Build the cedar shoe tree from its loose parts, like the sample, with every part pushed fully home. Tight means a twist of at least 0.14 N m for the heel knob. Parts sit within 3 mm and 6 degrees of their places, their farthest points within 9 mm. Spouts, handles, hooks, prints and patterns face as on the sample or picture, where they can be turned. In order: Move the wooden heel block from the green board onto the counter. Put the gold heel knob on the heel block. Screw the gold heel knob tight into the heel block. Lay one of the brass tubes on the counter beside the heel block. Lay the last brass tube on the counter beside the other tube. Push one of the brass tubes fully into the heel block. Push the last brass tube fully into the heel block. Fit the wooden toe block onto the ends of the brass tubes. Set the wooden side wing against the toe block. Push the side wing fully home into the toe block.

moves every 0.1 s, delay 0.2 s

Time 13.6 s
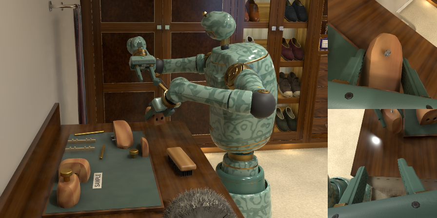C515 R482577655527565429407500464050e490576754 L487602607455564562581500559054e577575541

L508519535501512501500
L505520519501507501500
L503517506500503500500
L501510500
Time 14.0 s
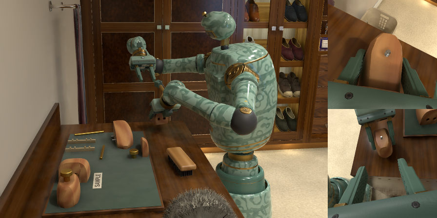C515 R482577655527564429407500464050e490576754 L492609627470564571592500539054e565590545

hold
L501500500
hold
L501499500500500500521
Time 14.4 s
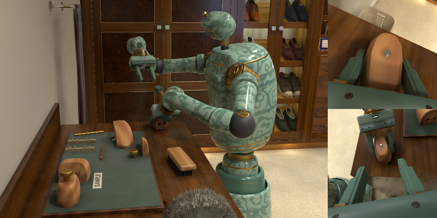C515 R482577655527564429407500464050e490576754 L492614628472564571593500536054e564592546

hold
hold
hold
L500497500
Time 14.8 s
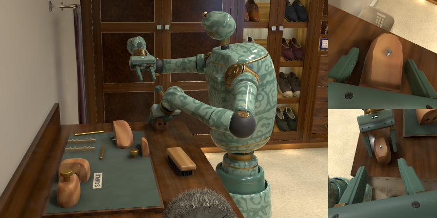C515 R482577655527564429407500464050e490576754 L492614628472564571593500536075e564592546

L500486500500499500500
L500475498500496500500
L497472488498490499500
L495476478497485499500
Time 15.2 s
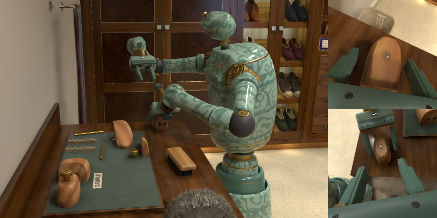C515 R482577655527564429407500464050e490576754 L492610628471564571593500538075e564591546

L493482470497482498500
L493487466498481498477
L493490464498481498500
L493492463497481498500
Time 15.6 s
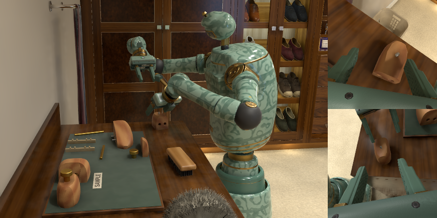C515 R482577655527564429407500464050e490576754 L490601618458567560582500558073e568583543

L493493463497480498500
L493494463498480498500
L493494462498480497500
L494495461498481497500
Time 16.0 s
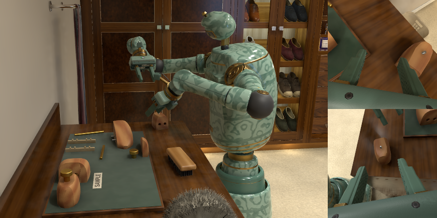C515 R482577655527564429407500464050e490576754 L486598602444571544562500578052e576573541

L494495462498481497500
L494494462498480497500
L494493462498480497500
L495494463499481497500
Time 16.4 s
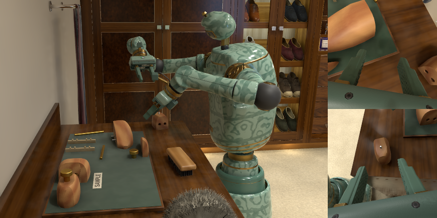C515 R482577655527564429407500464050e490576754 L483595586438574525537500593052e582566541

L495495462499481497500
L496494462499481497500
L496494463499480496500
L496494463499480496500
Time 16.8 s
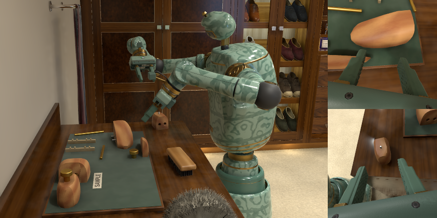C515 R482577655527564429407499464050e490576754 L480593570436577506509500600052e582565541

L496495463500481497500
L496495463500481497500
L496495462500480497500
L496497464500481497500
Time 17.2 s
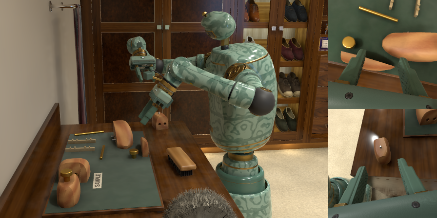C515 R482577655527564429407500464050e490576754 L479591556440580491484499599052e577570541

L497505470500484497500
L499511479500489498500
L500509490500494499500
L500503497
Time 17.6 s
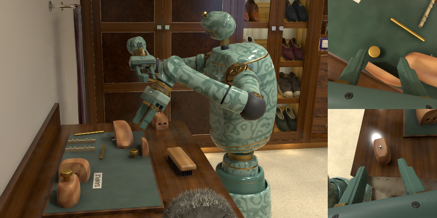C515 R482577655527564429407499464050e490576754 L477591540449583476457499590052e571574541

hold
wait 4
L500500501
hold
hold
